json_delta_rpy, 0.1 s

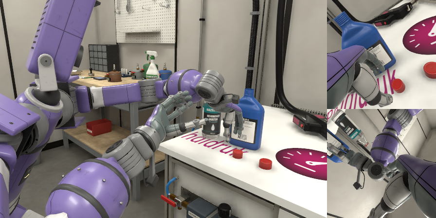R 532 -61 223, 93 19 32, -25 95 16, 96, tips 15 -12 123, 21 106 124, 4 106 125, -13 107 122. L 685 141 84, 11 3 -99, -65 -75 -9, 55, tips 15 -12 124, 23 -81 125, 6 -82 125, -10 -40 66. Camera 465 -666 393, -2 96 -26, 100 2 0

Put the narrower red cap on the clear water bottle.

{"right": {"position": {"x": 2.7, "y": -1.2, "z": -3.9}, "rotation": {"roll": 0.2, "pitch": 5.1, "yaw": -0.4}}, "left": {"position": {"x": 4.1, "y": -2.2, "z": -1.9}, "rotation": {"roll": 1.0, "pitch": 0.6, "yaw": 0.6}}}
